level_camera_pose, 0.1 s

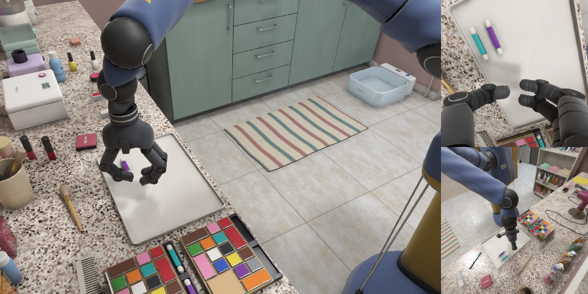R -204 612 621, 0 100 0, 100 0 5, 15, tips 0 -19 158, 15 18 160, -15 18 160. Base. Camera 667, 0 64 77, 100 0 0
R449653405500600500600500505015t500500500i500500500m500500500 B500500500

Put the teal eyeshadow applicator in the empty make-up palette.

R439653414499600500598501521015
